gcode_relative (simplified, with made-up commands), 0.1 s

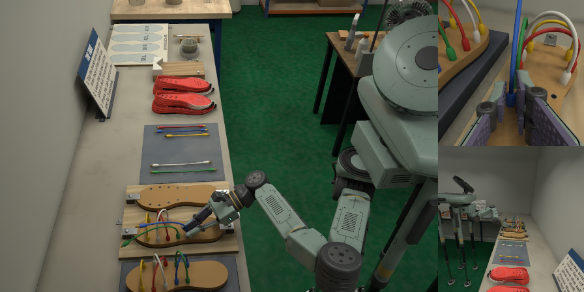R 723 42 64, 86 28 -43, 32 -95 2, 10. Base. Camera 736 752 1027, -9 -74 -66, -99 10 3

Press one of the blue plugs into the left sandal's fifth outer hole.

G91 G1 X0.0 Y0.0 Z0.0 A0.0 B0.0 C0.0 S0.0
